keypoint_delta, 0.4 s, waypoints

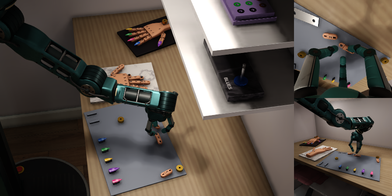R 46 1331 1124, -1 100 3, 30 3 -95, 31, tips 0 -24 152, 21 12 153, -20 12 153. Base. Camera 1389, 0 72 70, 100 0 0

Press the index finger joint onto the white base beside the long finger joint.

R500506500499499505502499496t500500500i500500500m500500500 B500500500
